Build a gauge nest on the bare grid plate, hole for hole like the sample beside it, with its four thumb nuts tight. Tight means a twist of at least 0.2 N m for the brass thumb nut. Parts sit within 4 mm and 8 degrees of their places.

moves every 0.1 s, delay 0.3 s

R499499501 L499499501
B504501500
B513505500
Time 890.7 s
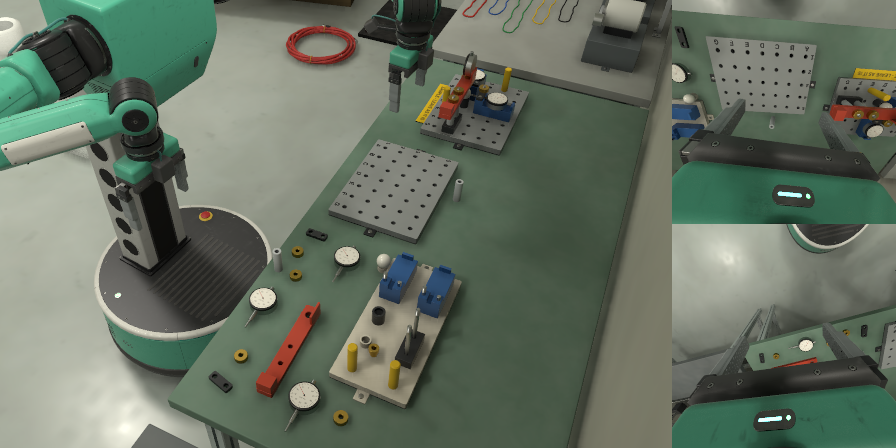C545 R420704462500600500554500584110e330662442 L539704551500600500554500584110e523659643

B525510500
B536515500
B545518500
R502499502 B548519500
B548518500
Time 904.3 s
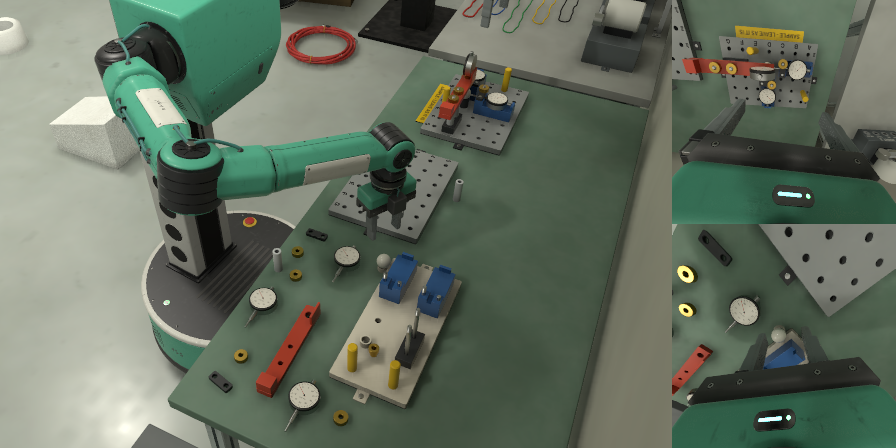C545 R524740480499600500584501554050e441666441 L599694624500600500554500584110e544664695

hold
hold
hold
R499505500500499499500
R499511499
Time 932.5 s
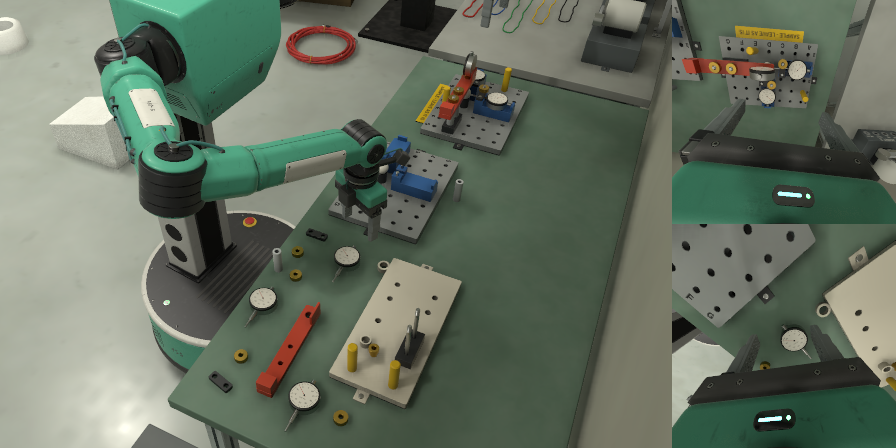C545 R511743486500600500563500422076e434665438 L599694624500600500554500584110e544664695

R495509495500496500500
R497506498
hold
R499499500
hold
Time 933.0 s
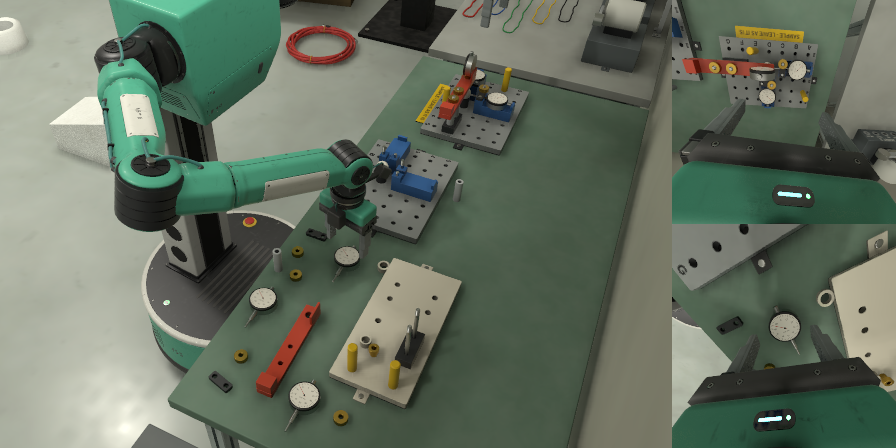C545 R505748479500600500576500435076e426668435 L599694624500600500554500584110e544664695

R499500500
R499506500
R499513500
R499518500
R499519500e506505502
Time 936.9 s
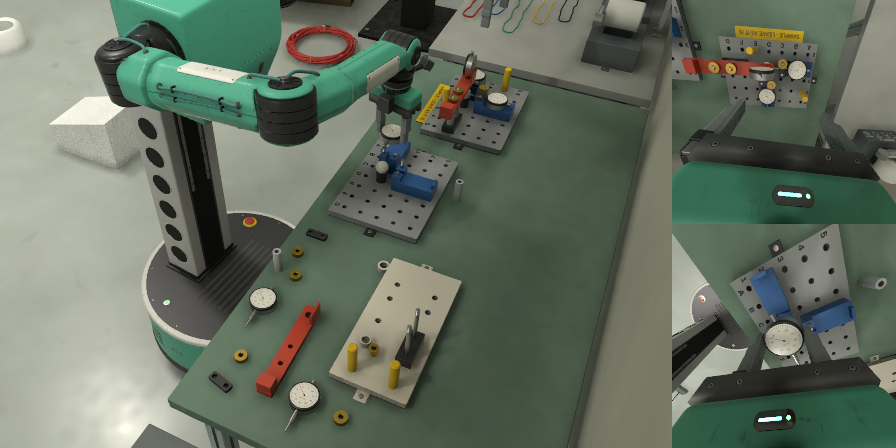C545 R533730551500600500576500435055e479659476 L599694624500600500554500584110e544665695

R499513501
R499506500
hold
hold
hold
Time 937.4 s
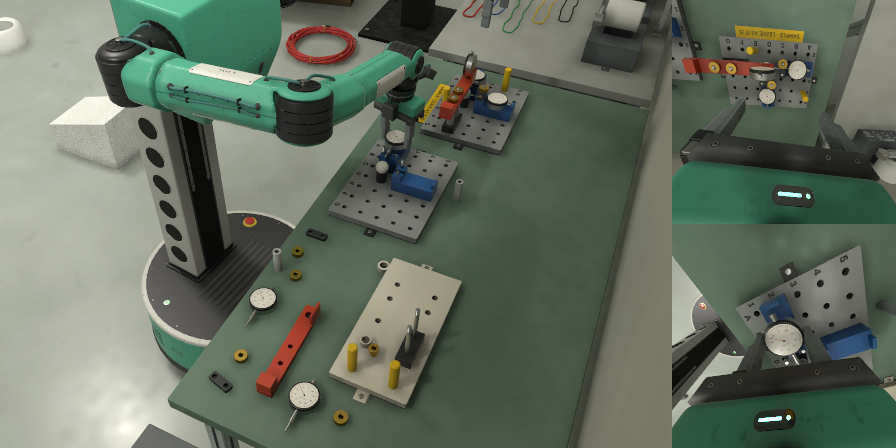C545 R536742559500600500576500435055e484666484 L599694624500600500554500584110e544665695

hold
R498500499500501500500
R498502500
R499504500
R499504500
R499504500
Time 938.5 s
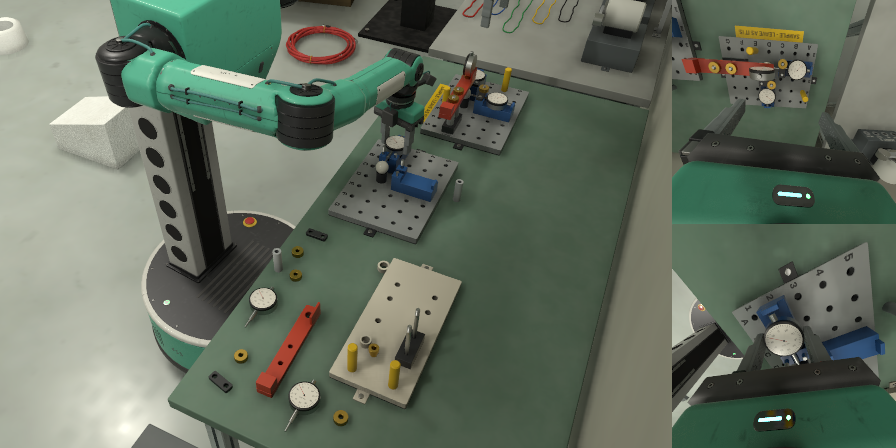C545 R536746559500600500576500435055e485668484 L599694624499600500554500584110e544665695

hold
hold
R499500500500500500511
hold
hold
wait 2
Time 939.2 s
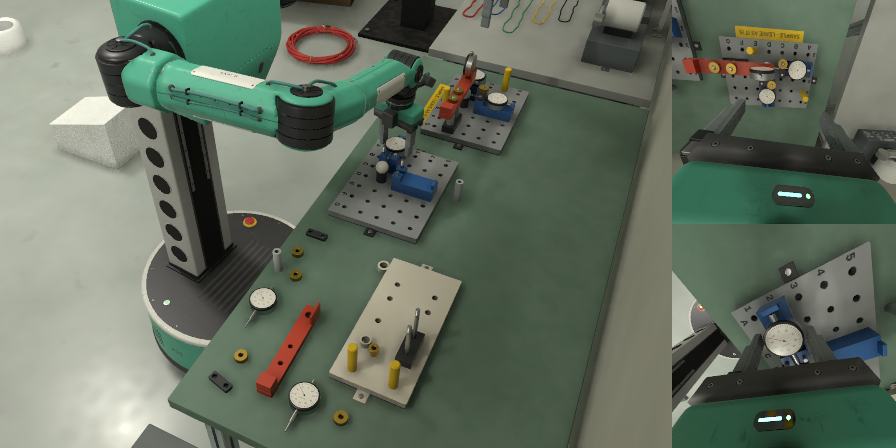C545 R536747559500600500576500435066e485669484 L599694624500600500554500584110e544665695

hold
R498491499
R498482499
R496473495
R492469489500499500510
R484472477500498500500
R476480466500498500500
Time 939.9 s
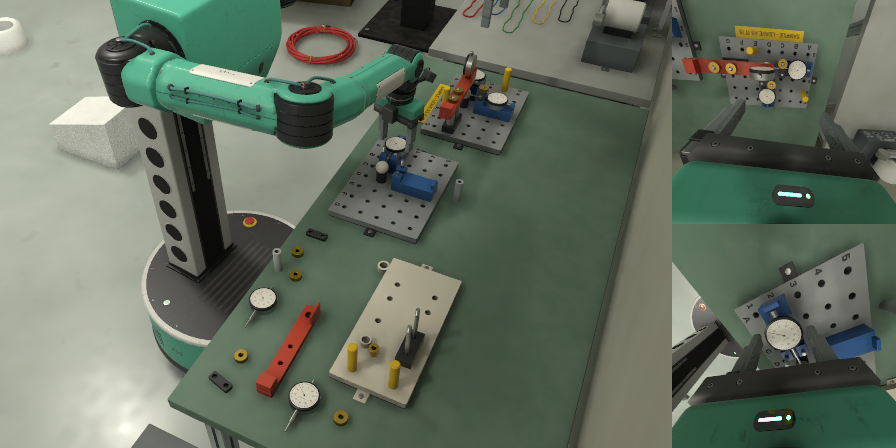C545 R536742558500600500576500435066e485667484 L599694624499600500554500584110e544665695

R472490460500498500500e473491463
R471497457500497500500e471494464
R471501457500497500500
R471503457500497501500
R470504457500497501500
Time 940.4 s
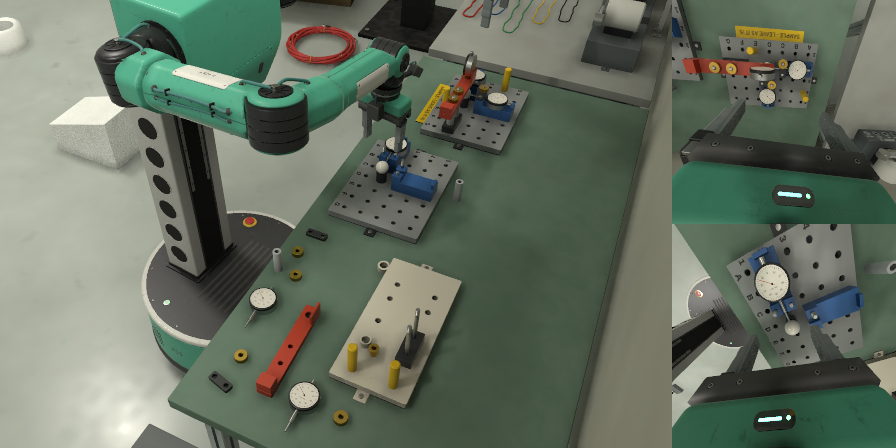C545 R525731542500600500578499437076e474659469 L599694624500600500554500584110e544665695

R470505457500497500500
R470505457499497500500
R470504457499497501500e458501473
R470504457500497501500e456499476
R471504457500497500500e454502478
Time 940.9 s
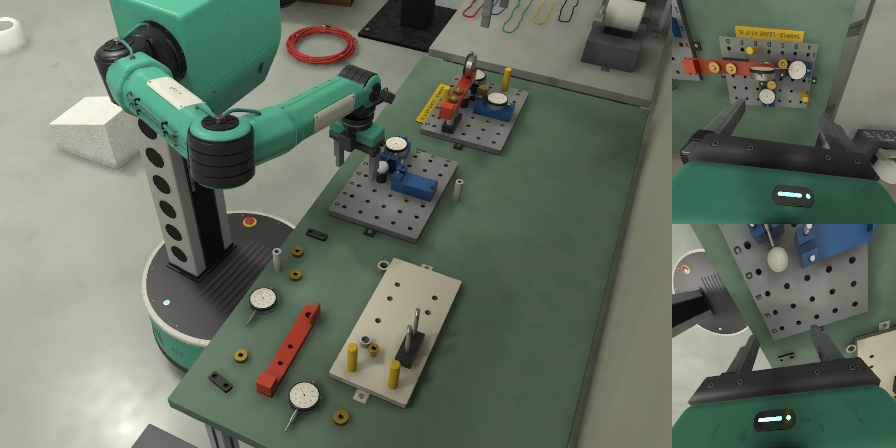C545 R509733519500600500582500442076e454660449 L599694624499600500554500584110e544665695

R471503457500497500500
R471504457500497500500
R471504458500497500500
R471504458499497501500
R471504457499497501500e451504492
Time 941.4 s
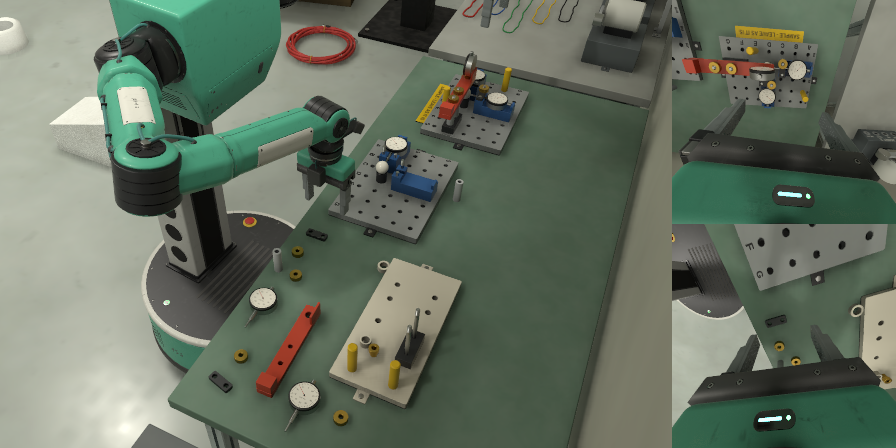C545 R493736495500600500585500447076e427661436 L599694624499600500554500584110e544665695

R471504457500497500500e450504495
R470504457500497500500
R470505458500497500500
R472507459499497500500
R475509463499497500500
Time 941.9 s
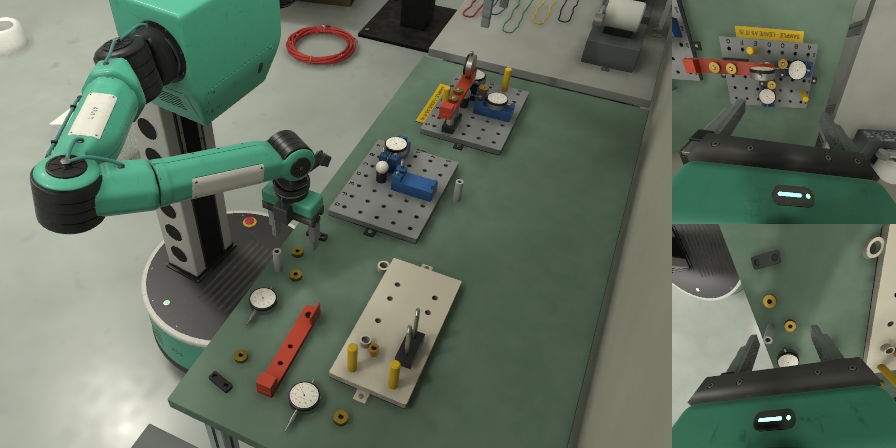C545 R477738472500600500588500452076e398665431 L599694624499600500554500584110e544665695

R481513471
R486516479500499500500
R492514488
R496511496
hold
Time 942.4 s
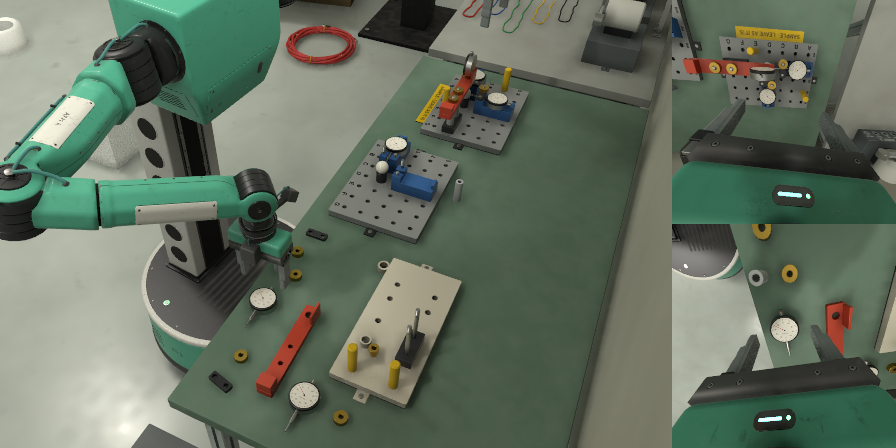C545 R464744452500600500590500457076e376670432 L598694624500600500554500584110e544665695

hold
hold
hold
R499507501
R499514501e507499499
R500518500e508502498
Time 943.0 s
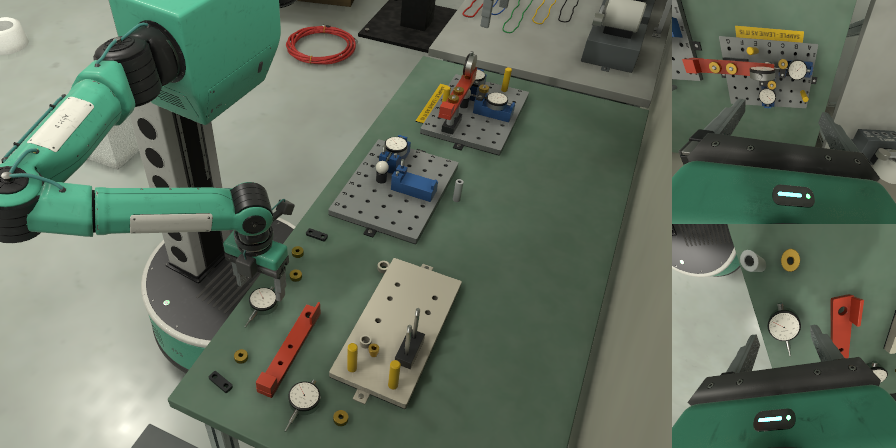C545 R462748450500600500590500457076e373671433 L599694624500600500554500584110e544665695

R500518500e507504499
R499515501
R499509500
hold
hold
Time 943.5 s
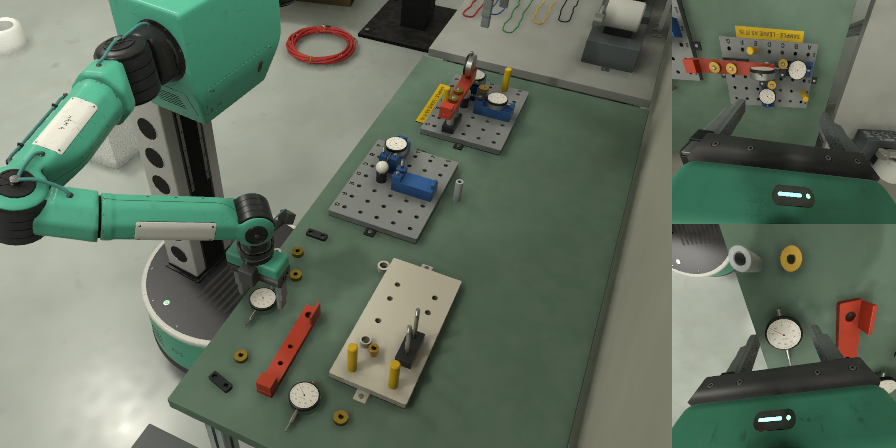C545 R463756450500600500590500457076e376672432 L599694624500600500554500584110e544664695

R499499501500500500468
hold
hold
hold
hold
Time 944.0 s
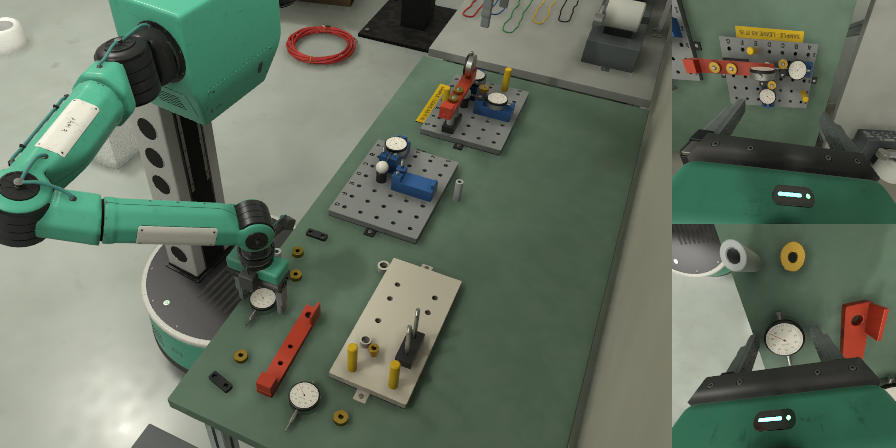C545 R462758450500600500590500457073e376673432 L599694624500600500554500584110e544665695

hold
R500492500
R501483501
R504472505500502500500
R508464510500505500500
R517462517499510500500
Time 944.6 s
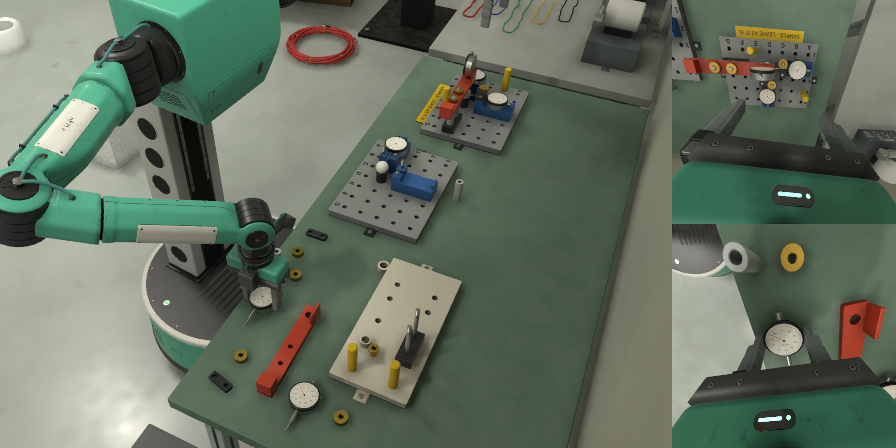C545 R463756450500600500590500457055e376673432 L599694624500600500554500584110e544665695

R524467524500514501500e533485496
R529475529500516500500e539486496
R531483531500517500500e544488498
R530489532500517500500e546490500
R530493531500517500500e546492502
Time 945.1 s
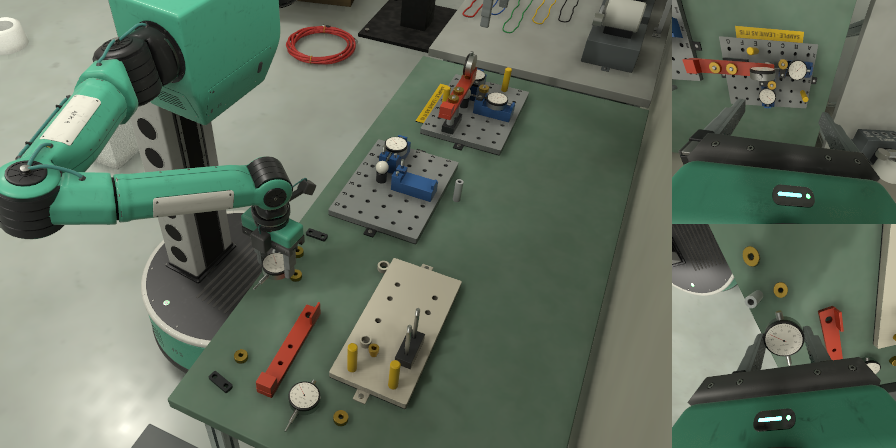C545 R472739459499600500581500442055e383668431 L599694624500600500554500584110e544665695

R531496531500518499500e546495504
R531498532500518499500e548497507
R531499532500517499500e548496510
R530499531500517499500e544496511
R530499531501518500500e545498514
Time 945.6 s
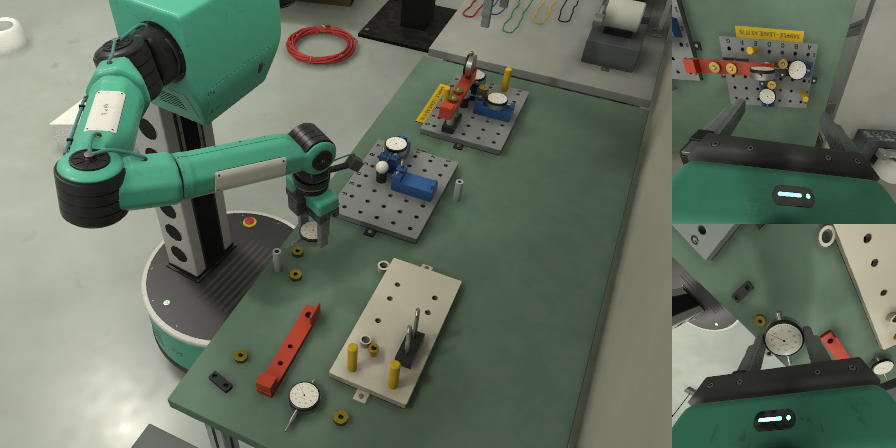C545 R490735476499600499557500418055e407662431 L599694624500600500554500584110e544665695

R530499531501518500500
R531499531500517499500
R531499531500517499500
R530498531500518499500
R530499530500518500500
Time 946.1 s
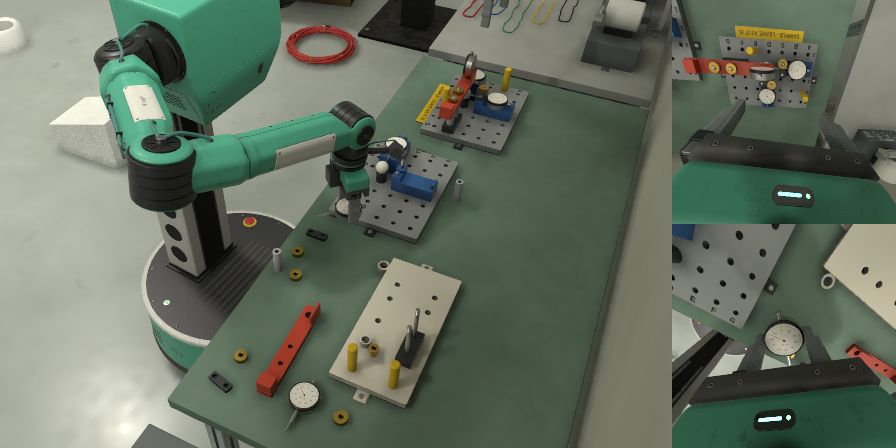C545 R508735493499600500527500404055e432661438 L599694624500600500554500584110e544665695

R530499530500517500500e538498526
R530499531500517499500
R530498531500517499500
R530499531500517499500
R529501530500517499500
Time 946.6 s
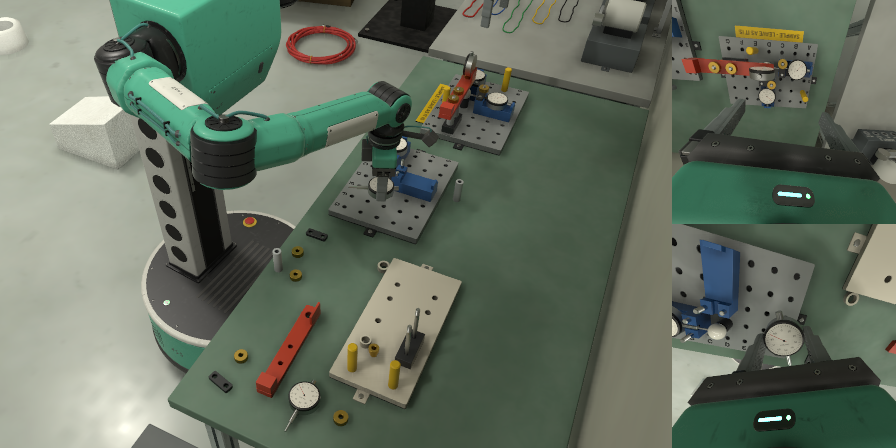C545 R526735510499600500494500400055e454660450 L599694624500600500554500584110e544665695

R527504528500516499500
R522509522500513500500
R516513516500509500500
R508513508500505499500
R502510503500502499500
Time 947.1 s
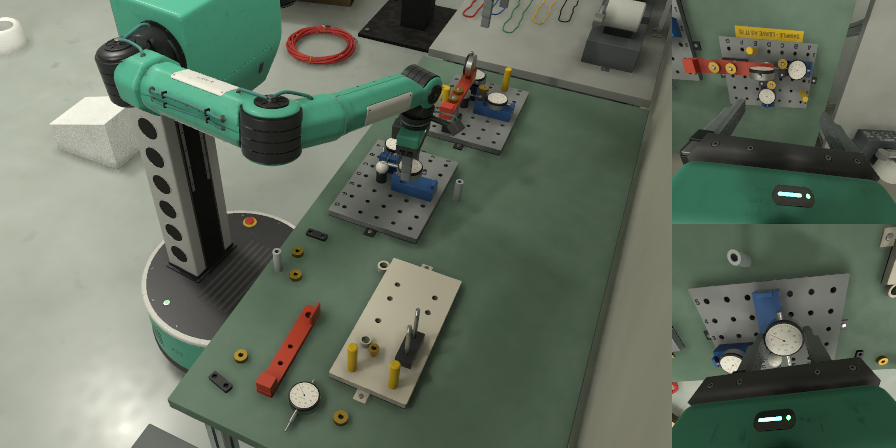C545 R542737527499600500463499407055e472662466 L599694624500600500554500584110e544665695

R499505501
hold
hold
hold
R498501499500501500500
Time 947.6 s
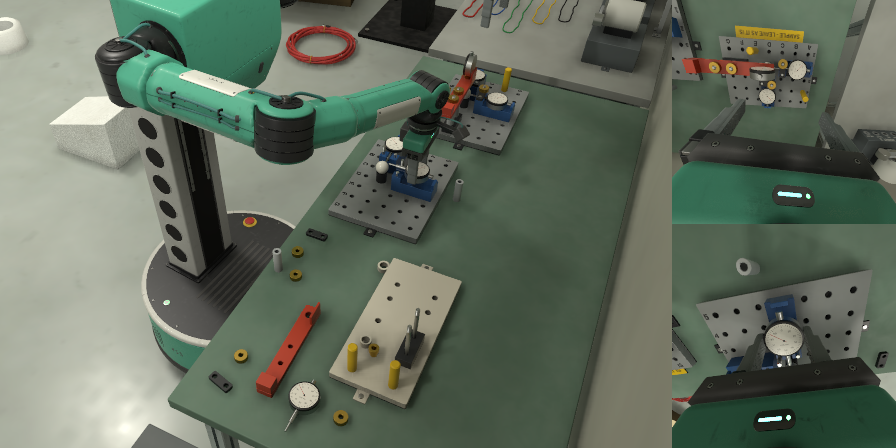C545 R546742530499600500457499410055e477666471 L599694624500600500554500584110e544665695

R498503499
R499504499
R499503500
R499503500
R499503500
R499504499
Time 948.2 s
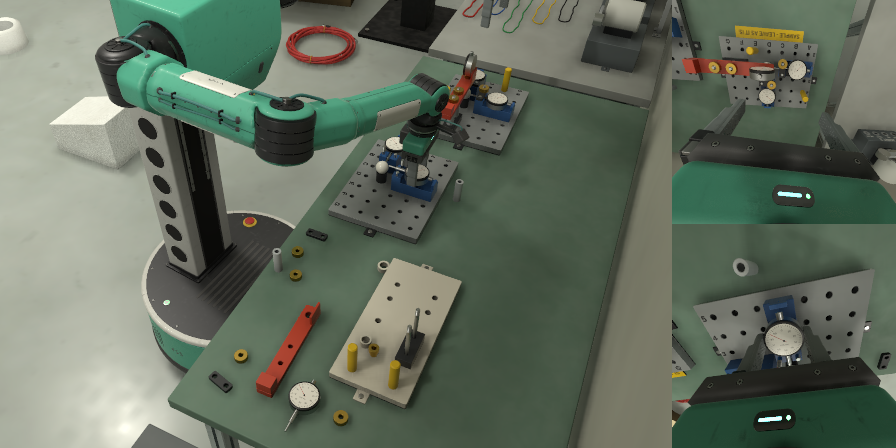C545 R546744530499600500456499410055e477667471 L599694624500600500554500584110e544665695

R498503500
R498501500
hold
R499500500
R499500500500500500500
